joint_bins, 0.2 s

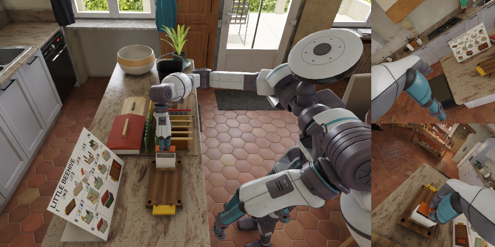R joints 90 39 -62 100 95 -75 -26, 680 -36 1138, -1 0 -100, 13 99 0, 7, tips 21 45 153, 29 73 154, 5 72 154. L joints 118 79 -50 101 88 -105 20, 526 544 1492, 0 0 -100, -100 0 0, 119, tips 21 14 152, 30 -130 154, 6 -130 154. Torso joints 519. Base. Camera 712 767 1986, -12 -74 -66, -99 14 2

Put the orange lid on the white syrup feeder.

124 125 126 127 124 131 126 0 128 128 128 128 128 128 128 128 128 128 128 128 128 128 128 128 255 128 128 128 128 128 128 128 128 128 128 128 128 128
